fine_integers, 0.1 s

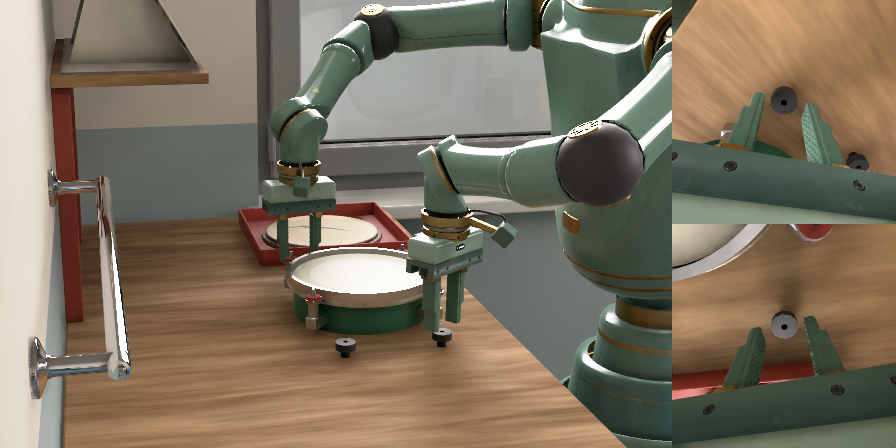R 550 -169 41, 0 0 -100, 99 10 0, 40. L 411 160 41, 1 0 -100, 82 58 1, 38. Base. Camera 859 1525 583, -20 -94 -28, -98 21 0
55037,-16879,4133,21055,23303,-77,3958,41062,16024,4105,14418,27825,126,3794,0,0,0

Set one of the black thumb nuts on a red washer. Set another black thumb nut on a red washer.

55049,-16877,2822,21032,23318,-61,3958,41022,16026,2828,14415,27805,121,3794,-1,-4,-5
